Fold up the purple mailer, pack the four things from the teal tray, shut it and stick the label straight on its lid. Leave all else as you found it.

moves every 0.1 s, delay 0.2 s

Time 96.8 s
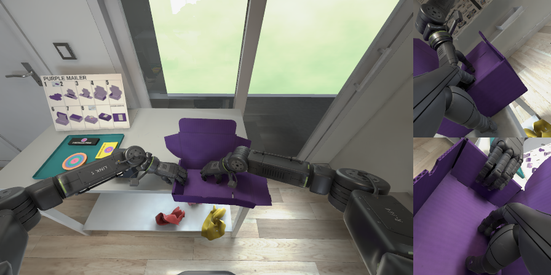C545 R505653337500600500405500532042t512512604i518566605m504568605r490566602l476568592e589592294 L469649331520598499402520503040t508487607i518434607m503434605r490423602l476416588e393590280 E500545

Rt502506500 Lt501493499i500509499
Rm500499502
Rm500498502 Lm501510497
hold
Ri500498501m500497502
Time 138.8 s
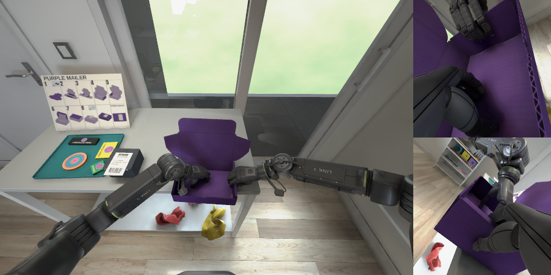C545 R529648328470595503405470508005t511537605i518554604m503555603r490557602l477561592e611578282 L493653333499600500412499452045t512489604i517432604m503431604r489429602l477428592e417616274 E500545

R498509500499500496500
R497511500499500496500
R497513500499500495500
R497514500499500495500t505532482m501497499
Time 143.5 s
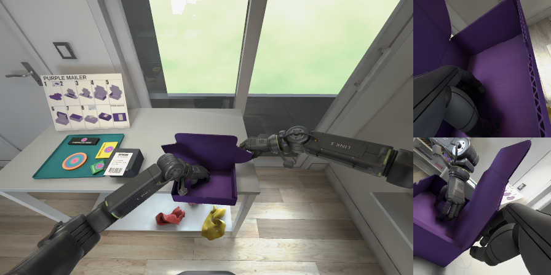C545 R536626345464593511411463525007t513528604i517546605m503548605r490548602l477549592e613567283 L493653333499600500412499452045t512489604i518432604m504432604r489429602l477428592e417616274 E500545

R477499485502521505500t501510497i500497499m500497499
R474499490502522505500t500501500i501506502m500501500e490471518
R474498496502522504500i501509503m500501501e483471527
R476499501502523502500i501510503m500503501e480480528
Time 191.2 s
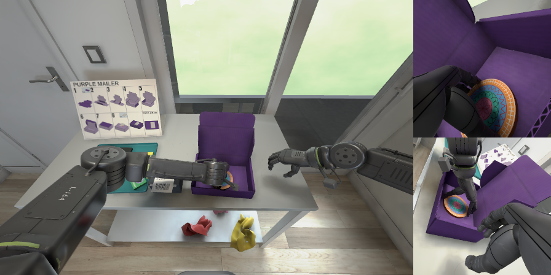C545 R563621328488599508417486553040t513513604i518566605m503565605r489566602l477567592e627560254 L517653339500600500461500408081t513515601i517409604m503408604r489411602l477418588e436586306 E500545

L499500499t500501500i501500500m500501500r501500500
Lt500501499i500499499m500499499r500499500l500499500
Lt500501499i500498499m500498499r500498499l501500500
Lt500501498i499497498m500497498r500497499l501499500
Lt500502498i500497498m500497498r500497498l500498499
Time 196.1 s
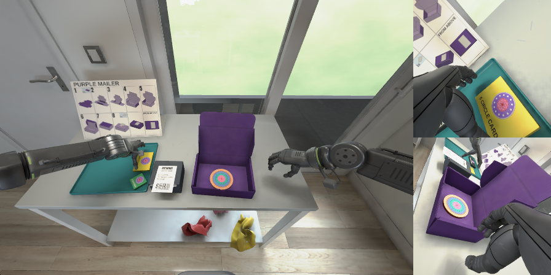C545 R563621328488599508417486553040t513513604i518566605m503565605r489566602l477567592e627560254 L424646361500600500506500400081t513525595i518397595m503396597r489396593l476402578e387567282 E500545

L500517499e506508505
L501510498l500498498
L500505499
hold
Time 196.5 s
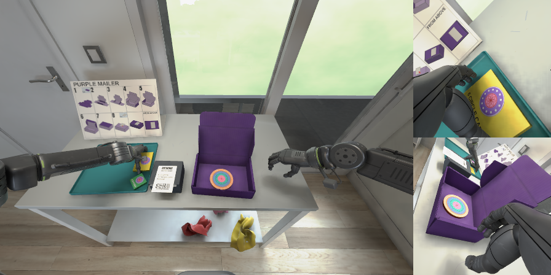C545 R563621327488599508417486553040t513513604i518566605m503565605r489566602l477567592e627560254 L425653362500600500506500400081t513526594i518396595m503395596r489395592l476401576e390570284 E500545

hold
Lt500499500
Lt500497502i500503502m500503502r500502502l501503503
Lt500492505i500508506m500509506r500508506l501508507
Lt500489507i500512508m500512508r500512508l501510509
Lt500489507i500507505m500506504r500508505l500505504
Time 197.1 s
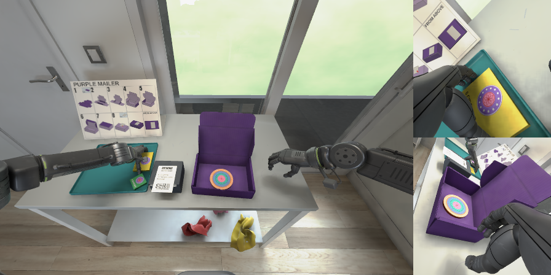C545 R563621328488599508417486553040t513513604i518566605m503565605r489566602l477567592e627560254 L425654362500600500506500400081t513526594i518396595m503396596r489395593l476400575e390571285 E500545

Li500506503m500505502r500506503l500504503
L499502499t501490505m500503501
Lt501493504i500504502m500502501
Lt501493502i500505502m500503501
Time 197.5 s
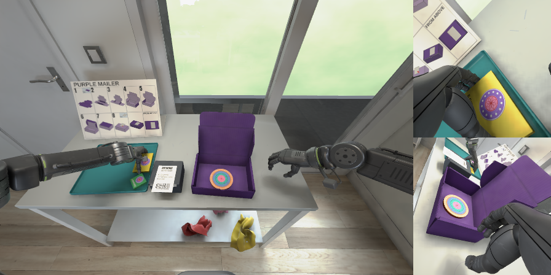C545 R563621328488599508417486553040t513513604i518566605m503565605r489566602l477567592e627560254 L425654362500600499506499400081t512524597i518406602m503406603r489405600l477408583e390570285 E500545

Lt502493502i500507503m500504501r500508502l500506504
Li500508503m500505502
Lt502493503r500505501l500506503
Lt502493503i500509503m500505501
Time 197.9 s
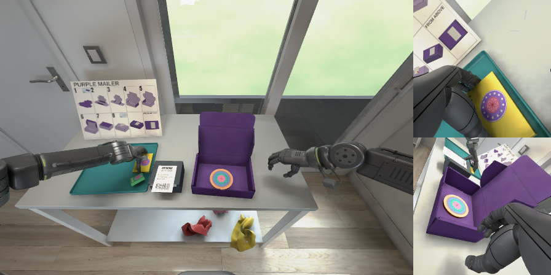C545 R563621328488599508417486553040t513513604i518566605m503565605r489566602l477567592e627560254 L425653362500600499506499400081t511520598i518409603m503409604r489409601l477411585e390570285 E500545

L499504498t501491504r501504501
L499499498t501490504i500509503
L499491498t501491503i500508503
L499476498t501496501i500505502m500502501r500503501
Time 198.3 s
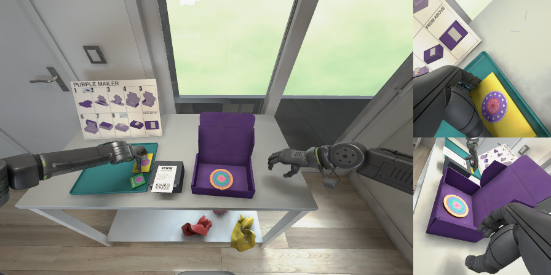C545 R563621328488599508417486553040t513513604i518566605m503565605r489566602l477567592e627560254 L425653362500600499506499400081t511519599i518411604m503411605r489411601l477417588e390570285 E500545

L499461498t501497500i500505500m500504500l500503502
L501449497t501502500i500492497m500494498r500493499l500493496
L505447493500501500500i500490496m500494498e490475491
L499510499500500500500e503505503
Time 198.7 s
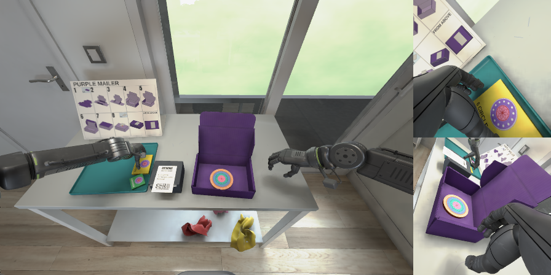C545 R563621327488599508417486553040t513513604i518566605m503565605r489566602l477567592e628560253 L425646361500600500506500400081t512512601i518419606m503414606r490414602l477417588e388567282 E500545

Ll499494496
L497531502
Ll499497498
Ll499498498
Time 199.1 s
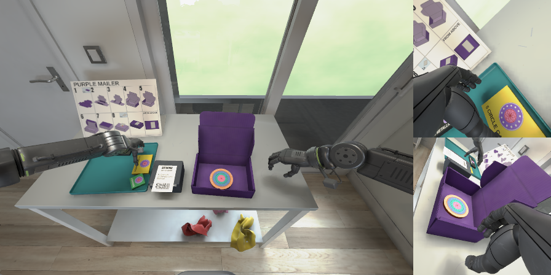C545 R563621328488599508417486553040t513513604i518566605m503565605r489566602l477567592e627560254 L425642361500600500506500400081t513513602i518409603m503408604r490407601l477412586e387565282 E500545

L500499497500502500500t500496502i500501502m500503502r500506501l500504503
L501500496501509500500t500491503i500507503m500508502r500511501l500508505
L502501495501516500500t500488502i500510502m500511501r500512501l500510505
L502502493501520500500t500490501i500510502m500512500r500512500l500508504
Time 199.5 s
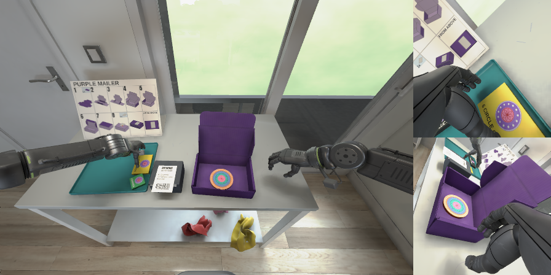C545 R563621328488599508417486553040t513513604i518566605m503565605r489566602l477567592e627560254 L425644361500600500506500400081t513513602i518409603m503409604r490409602l477411585e387566282 E500545

L502502492501521499500t500494500i500509500m500511500r500511500l500508503
L502502492501521499500t500492500i500511500m500512500r500511500l500510502
L502501493501521499500t500488500i500512500m500512500r500506500
L502501493501522500500t500488500i500507500m500505500r500505500l500505500
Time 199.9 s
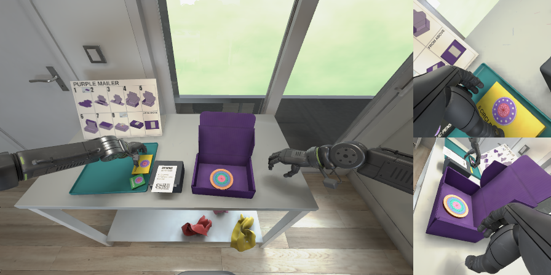C545 R563621328488599508417486553040t513513604i518566605m503565605r489566602l477567592e628560254 L426645359500600501484501401066t513500604i518420605m503423605r490424602l477422591e386565280 E500545

L502502493501521500500t500496500i500505500m500504500r500504500l500503500
L502505494501521500500t500496500i500504500
L501508496501520500500t500496500m500503500l500501500
L501511498501519500500t500501500i500501500m500501500
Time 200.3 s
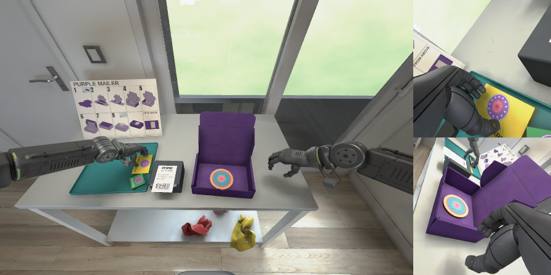C545 R563621328488599508417486553040t513513604i518566605m503565605r489566602l477567592e627560254 L426645357501600502459502409045t513489605i518431605m503432605r490432602l477431592e385562280 E500545

L500512498501517499500t499500500
L500508498
Lt500499500
hold
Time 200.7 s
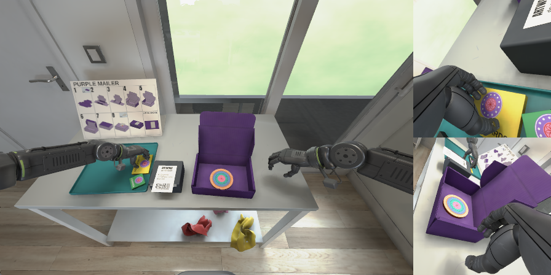C545 R563621328488599508417486553040t513513604i518566605m503565605r489566602l477567592e627560254 L427649357502600503439503421041t513488605i518434605m503435605r490434602l477432592e386566281 E500545

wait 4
L501499499
hold
hold
hold
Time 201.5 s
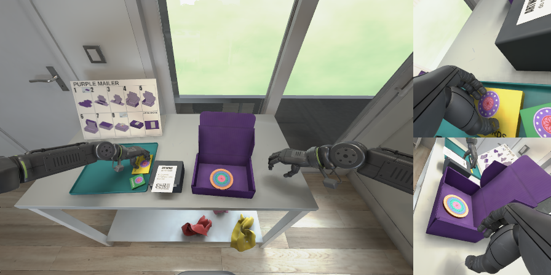C545 R563621328488599508417486553040t513513604i518566605m503565605r489566602l477567592e627560254 L427650356502600503436504423041t513487605i518434605m503434605r490434602l477432592e386568280 E500545

hold
L500500499
L499500499500499500500
L495500500500495500500
L491500500500490500500
L488500501500487500500
L487500501500486500500
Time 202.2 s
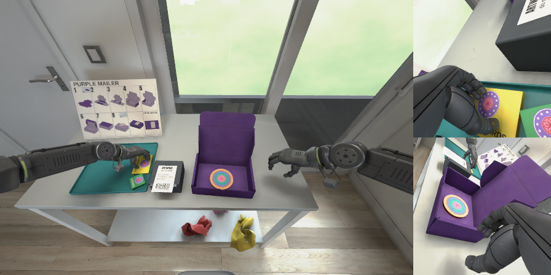C545 R563621328488599508417486553040t513513604i518566605m503565605r489566602l477567592e627560254 L426650356502600503437504422040t513487605i518434605m503434605r490434602l477432592e386567280 E500545

L486500501500486500500t499501500
L487500501500486500500t498501500
L487500501500486501500
L488500501500488501500
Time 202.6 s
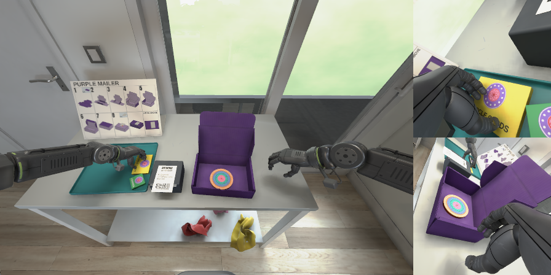C545 R563621328488599508417486553040t513513604i518566605m503565605r489566602l477567592e627560254 L422650357502600503451503413040t514486605i518434605m503434605r490434602l477432592e386564281 E500545

L492500501501492500500
Lt498501500
Lt500501500
hold
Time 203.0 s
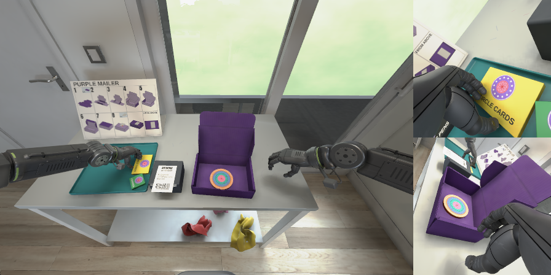C545 R563621328488599508417486553040t513513604i518566605m503565605r489566602l477567592e627560254 L418650358501600503464503407040t512487605i518434605m503434605r490434602l477432592e385562280 E500545

Lt501500500
hold
hold
L500490499500502500500t500504500i500496500m500496500r500496500l500496500e498496497
L500481499500506501500t500509500i500491500m500490500r500490500l500493500e496494495
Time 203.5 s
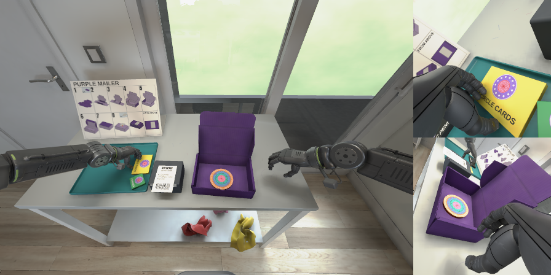C545 R563621328488599508417486553040t513513604i518566605m503565605r489566602l477567592e627560254 L418650358501600504465504406041t512487605i518434605m503434605r490434602l477432592e385562280 E500545

L500481499499512501500t500514500i500486500m500485500r500486500l500489498e496498494
L500488499499517501500t500516500i500486501m500483500r500484500l500488496e497506494
L499494499499520500500t500515499i500486499m500485500r500486500l500488494
L499496500499521500500i500492499r500490499
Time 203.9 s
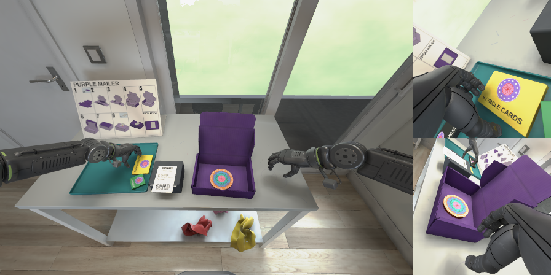C545 R563621328488599508417486553040t513513604i518566605m503565605r489566602l477567592e627560254 L418646358500600503457503410063t512498605i518422606m503423606r490422603l477423591e384562278 E500545

L500496500499521500500i500496499
L500496499500522500500t500502499
L500496499500522500500i500499500
L499496499500522501500
